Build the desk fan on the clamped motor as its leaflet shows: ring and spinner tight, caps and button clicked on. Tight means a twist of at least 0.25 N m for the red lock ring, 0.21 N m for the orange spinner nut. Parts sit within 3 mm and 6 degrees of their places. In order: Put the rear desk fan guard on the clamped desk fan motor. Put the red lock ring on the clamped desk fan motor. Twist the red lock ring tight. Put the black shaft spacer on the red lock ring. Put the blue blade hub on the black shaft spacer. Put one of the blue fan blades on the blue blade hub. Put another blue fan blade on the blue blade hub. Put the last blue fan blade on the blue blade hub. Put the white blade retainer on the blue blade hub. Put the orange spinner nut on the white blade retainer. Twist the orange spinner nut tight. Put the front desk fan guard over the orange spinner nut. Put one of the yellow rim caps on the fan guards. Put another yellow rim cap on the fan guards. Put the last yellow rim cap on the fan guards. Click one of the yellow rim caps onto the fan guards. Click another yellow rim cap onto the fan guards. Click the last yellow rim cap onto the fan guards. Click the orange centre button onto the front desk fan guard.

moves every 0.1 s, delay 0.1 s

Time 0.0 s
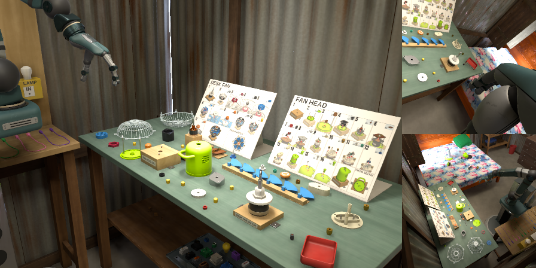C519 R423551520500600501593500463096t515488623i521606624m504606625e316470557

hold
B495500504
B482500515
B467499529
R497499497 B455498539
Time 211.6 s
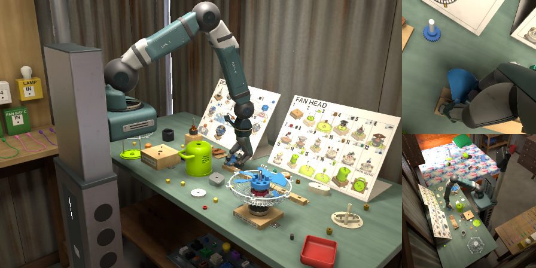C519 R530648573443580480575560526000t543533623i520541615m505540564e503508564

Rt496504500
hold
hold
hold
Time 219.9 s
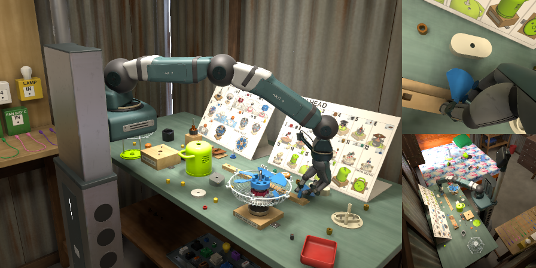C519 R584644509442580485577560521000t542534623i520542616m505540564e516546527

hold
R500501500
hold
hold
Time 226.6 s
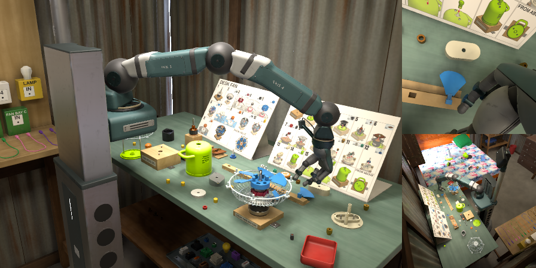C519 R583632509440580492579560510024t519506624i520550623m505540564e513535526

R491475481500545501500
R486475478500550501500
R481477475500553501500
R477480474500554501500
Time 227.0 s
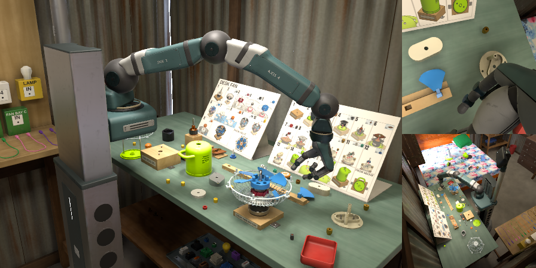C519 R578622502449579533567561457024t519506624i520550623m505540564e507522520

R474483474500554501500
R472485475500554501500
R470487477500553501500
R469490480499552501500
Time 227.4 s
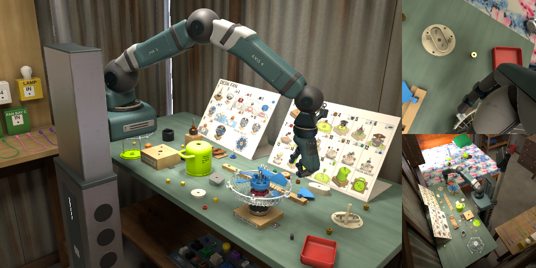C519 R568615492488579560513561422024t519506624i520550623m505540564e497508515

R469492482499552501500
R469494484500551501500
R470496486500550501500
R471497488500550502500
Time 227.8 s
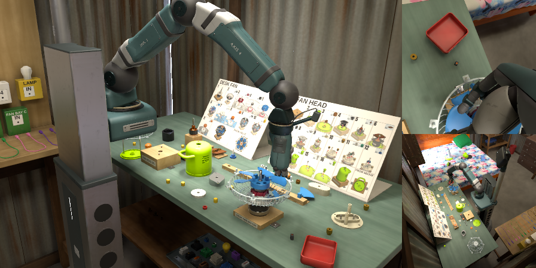C519 R556612484533580550453560435024t519506624i520550623m505540564e488497515

R473499489500548502500
R477502491499543501500
R483507494500533501500
R490512497500522501500
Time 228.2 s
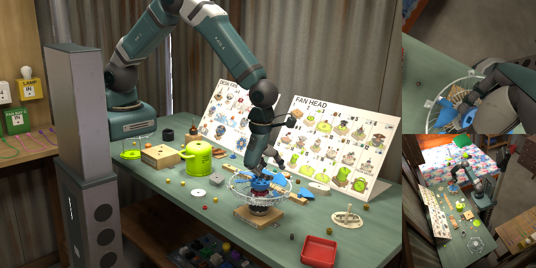C519 R546612478556581518422559479024t519506624i520550623m505540564e483493515

R496515498500511501500
R499515499
R500510500
R500506501500500500500
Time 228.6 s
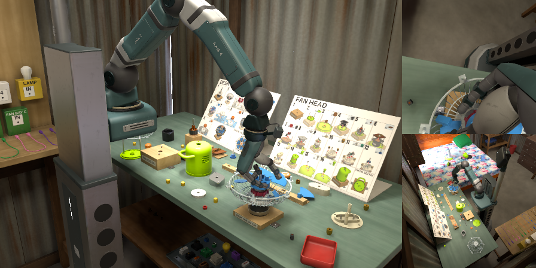C519 R544618477557581510419558491024t519506624i520550623m505540564e485496513

hold
hold
hold
R501502500
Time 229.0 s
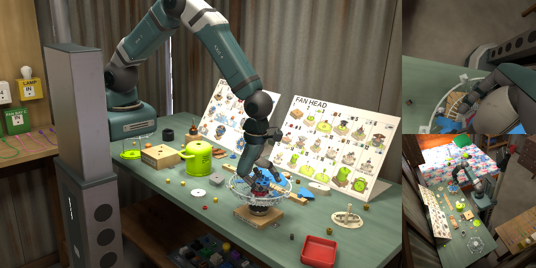C519 R544619477557581509419558491024t519506624i520550623m505540564e485496513

R502504500500499500500
R504507500
R506510500
R506511500500499500500
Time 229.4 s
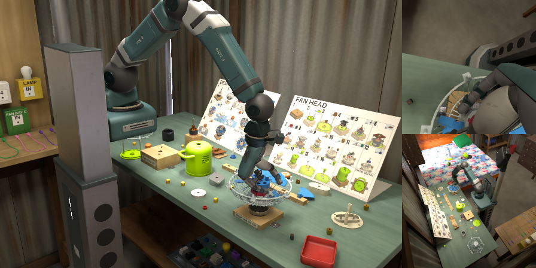C519 R546622477557581510419558490024t519506624i520550623m505540564e488498512

R506509500
R505506501
R504503501
hold
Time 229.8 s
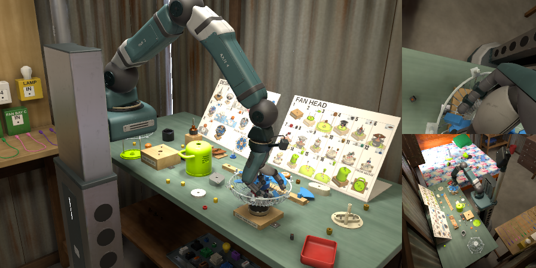C519 R548625477557581510419558489024t519506624i520550623m505540564e490501512

R501500500
hold
R500500500500499500500
hold
R500500500
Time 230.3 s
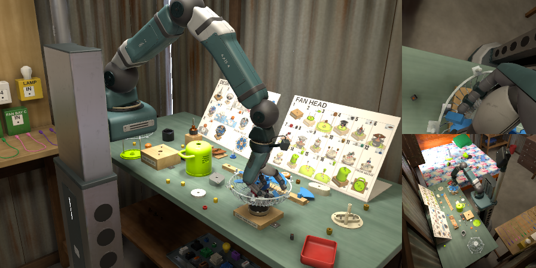C519 R548625477557581511419558489024t519506624i520550623m505540564e490501511

Rt499508500
Rt497506501
Rt497506501
Rt498505500
Rt500506500
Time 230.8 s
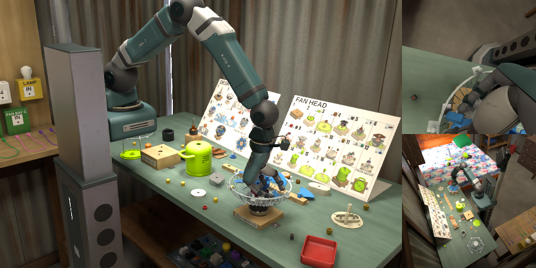C519 R548625477557581511419558489017t517513625i520550623m505540564e490501511

Rt500506500
Rt501505500
Rt501505500
Rt501504500
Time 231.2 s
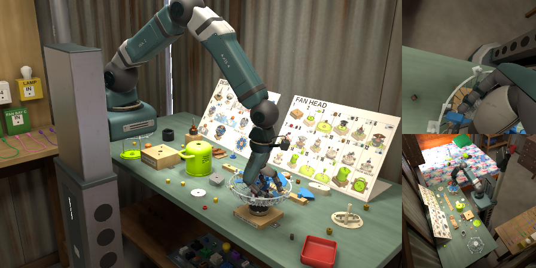C519 R548625477557581511419558489011t517519625i520550623m505540564e490501512

Rt500504500
Rt500504500
Rt500504500
Rt501504500
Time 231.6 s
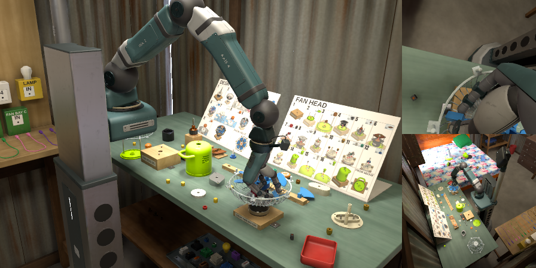C519 R548625477557581511419558489006t517524625i520550623m505540564e490501512

Rt501504500
Ri501502500
R500499500499501499500t501504500
R500499500499501498500t501504500
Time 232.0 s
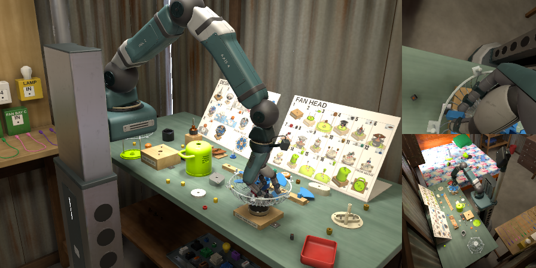C519 R548625477557581511419558489004t518527625i521551624m505540564e490501512

R501498500498500496500t501505500i500498499
R501496499497500495500t502507499i499496499
R500495499497500495500t502507499
R499494499497500496500
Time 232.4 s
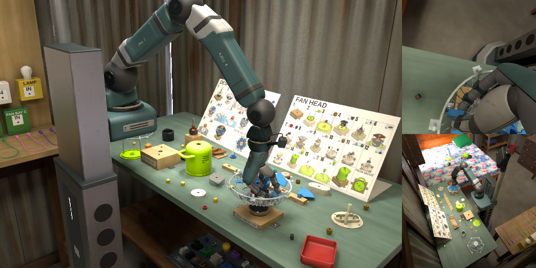C519 R549624477561579508422562487002t519529626i521552624m505540564e488499512

R499493500497500496500
R500492500498499497500
R499492499499500498500
R500490498
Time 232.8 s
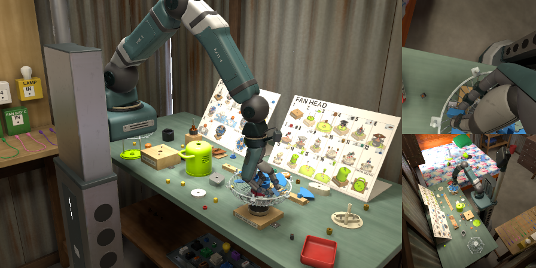C519 R549620477566575505426566484001t519530626i521553624m505540564e486495514

R500489498
R500488499500501499500
R500486500
R499484500500500500500
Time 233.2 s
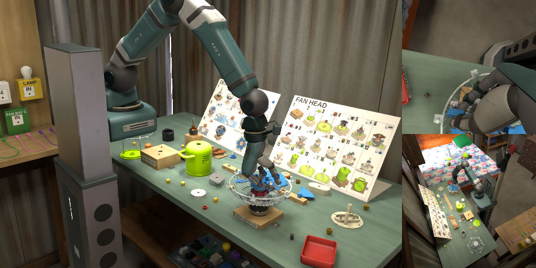C519 R549616476567574504427566485001t519530626i521553624m505540564e484493515

R499483501
R498482503
R497481505500499500500
R497481506
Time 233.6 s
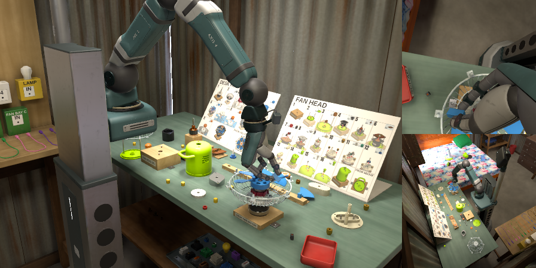C519 R548608477567574504427567485001t519530626i521553624m505540564e479488518

R498485505
R499490503
R500495502
hold
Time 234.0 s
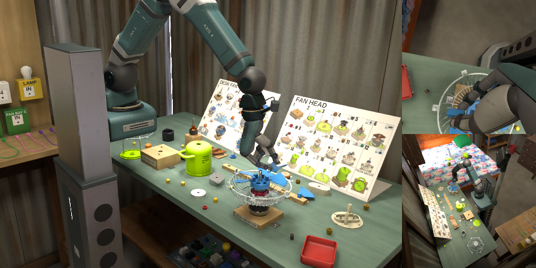C519 R547602479567574504427567484001t519530626i521553624m505540564e476485520

hold
hold
R499499503500498500500
R499498507500496500500
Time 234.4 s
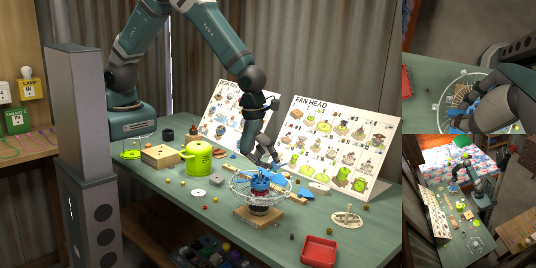C519 R547602479567574505427566483001t519530626i521553624m505540564e476485521

R498496516499493499500
R497495525498489499500
R496493531498486498500
R496493535498484498500
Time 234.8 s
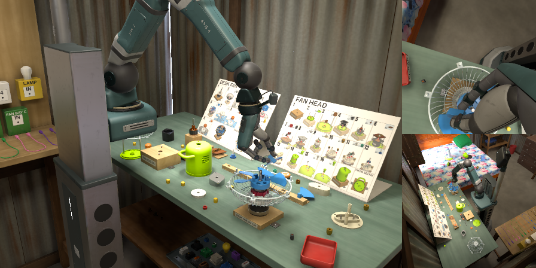C519 R546599489567573514432567471001t519530626i521553624m505540564e473481526

R496494536497483498500
R498495535497483497500
R500500536495482494500
R502505536494481492500
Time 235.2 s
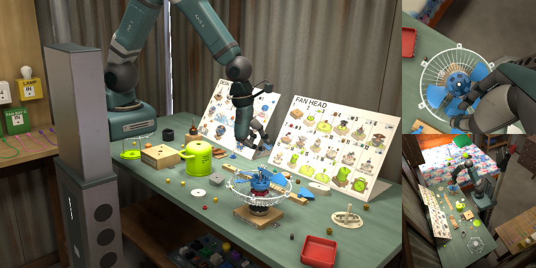C519 R545598505565571527446568450001t519530626i521553624m505540564e468477533

R504509536493480490500
R505511536492480488500
R505512536491480487500
R506512536491480487500
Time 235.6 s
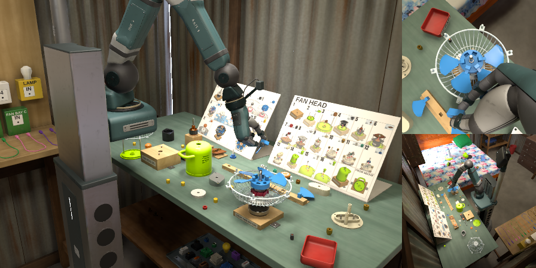C519 R547602521567564538476567430001t519530626i521553624m505540564e469477537

R506512536491480487500
R506512536491481487500
R505514532491483486500
R504518526491485484500
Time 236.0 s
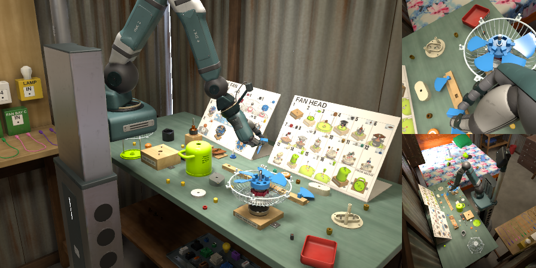C519 R549607535566557548510557418001t519530626i521553624m505540564e477481540

R501522516491489482500
R498526507491492481500
R496529502491495480500
R496530499491496480500
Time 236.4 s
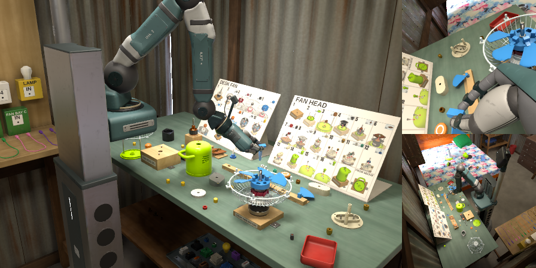C519 R549617540573546550535538414001t519530626i521553624m505540564e496497539

R495529497491498480500
R494528496492499482500
R493525495494500486500
R492521494496501489500
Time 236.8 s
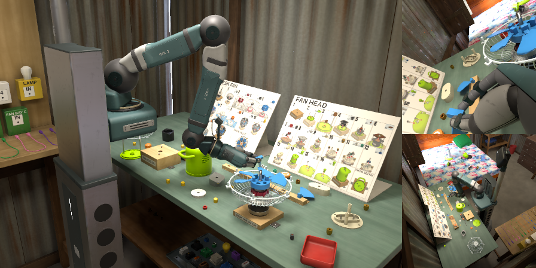C519 R547628538582533548544517412001t519530626i521553624m505540564e512523535

R491517493498502492500
R491515492499502494500
R493514492500502495500
R494512494500502496500
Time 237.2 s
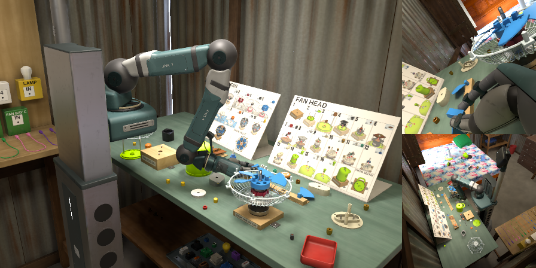C519 R544635535586526544543510410001t519530626i521553624m505540564e516538532

R495508496
R497504497500501499500
R499502498
hold
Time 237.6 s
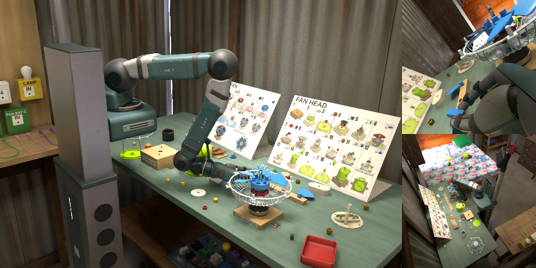C519 R542637534587523543542509410001t519530626i521553624m505540564e516543531

R500500500
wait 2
R499501498501501500500
R499502497502501499500
R499503497502501499500
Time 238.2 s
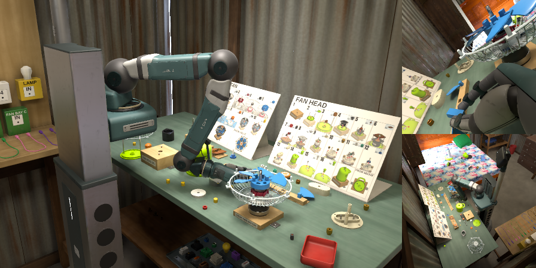C519 R542637533587523543541510410001t519530626i521553624m505540564e516543530

R499504497502501500500
R499504498501501500500
R498504499
R497504499499500502500
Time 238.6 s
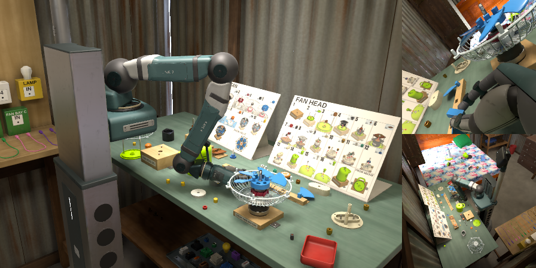C519 R542639532588521542540512409001t519530626i521553624m505540564e516546529

R496503498498500503500
R495502498498500504500
R495502498498500504500
R495503498497500504500
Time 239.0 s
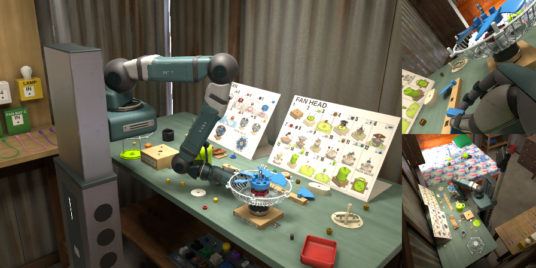C519 R540640532587527541540511409001t520530626i521553624m505540564e516544528

R495503498497500504500
R495503498497500505500t499504499i500497499
R496503498498500505500i500496499
R496503499497499504500t499505499
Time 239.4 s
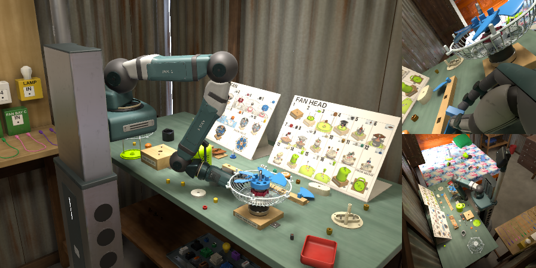C519 R538642531585534540539510409001t519530626i521553624m505540564e515543527

R496504499497499505500
R496504499497499505500t500506499
R496504500498499505500t501507499i500497499
R497504500498499505500
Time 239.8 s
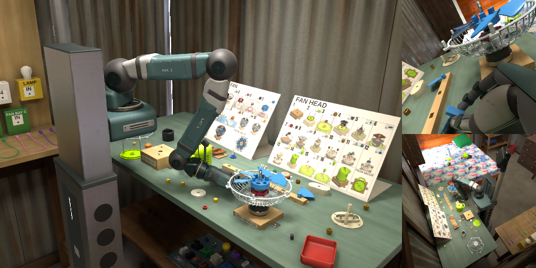C519 R536644530582542540540509409001t518531626i521553625m505540564e515541527

R498504500497498505500
R498505500497498505500
R499505500497498506500
R499505500497498506500
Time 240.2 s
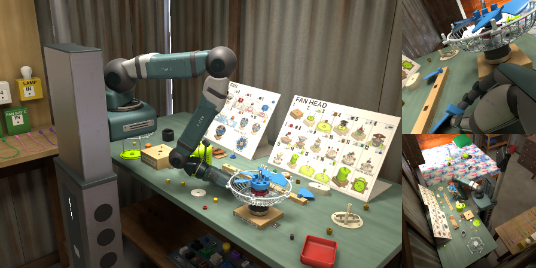C519 R534646530577549540541509409001t519532626i522554625m505540564e514539526

R499505501498498505500
R499505501498498505500
R500504501498498504500
R500503500498499503500
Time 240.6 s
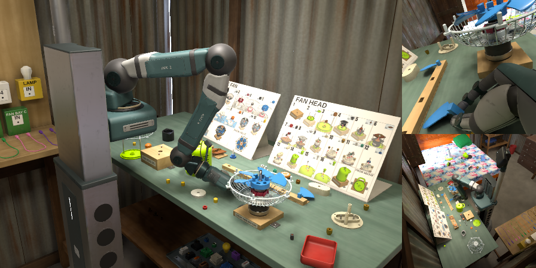C519 R534649531572556540543509410001t519532626i522554625m505540564e514537527

R500502500
hold
R500501500500500500500
hold
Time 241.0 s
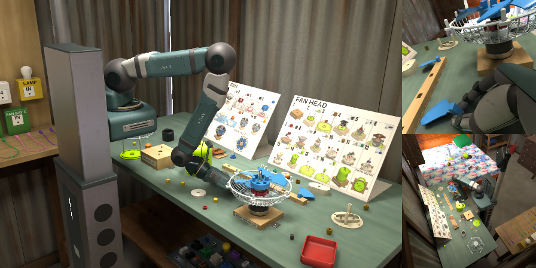C519 R534650531571558540544509410001t519532626i522554625m505540564e514537526

hold
Rt502498500i499498499
Rt504496500
Rt505496500i499497499
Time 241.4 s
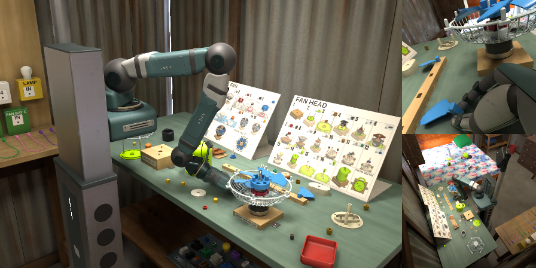C519 R534650531571558540544508410002t519530626i521554625m505540564e514537526

Rt505495500i500496499
Rt504494500i500496499
Rt501494500i500499499
Rt497495500i500501500
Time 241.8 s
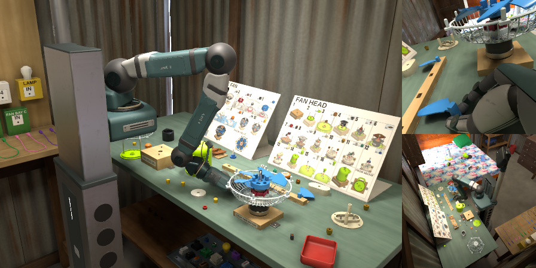C519 R534650531571558540544509410007t525523626i521550624m505540564e514537526

Rt496496500
Rt496496500i500500499
Ri500500499
Rt498497500i500499500
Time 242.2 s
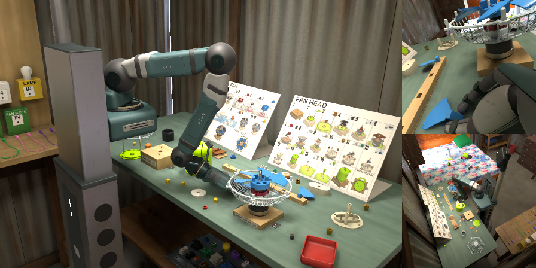C519 R534650531571558540544509410012t521518626i521550623m505540564e514537526

Rt498498499i500499500
hold
R500499500t499500499
R500498500
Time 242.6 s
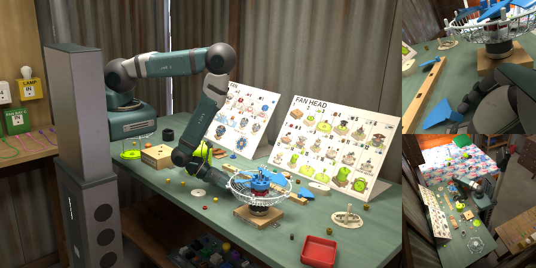C519 R534650531571558540544509410014t519516625i521549623m505540564e514537526

R500495500
R500491500
R499487501
R499485502500499501500
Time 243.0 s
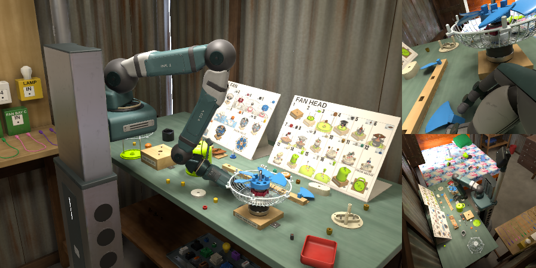C519 R534646531571558540544509410013t519516625i521549623m505540564e513533527

R501483504498497505500
R503482506495493510500
R505481510491488516500
R508480513489483522500
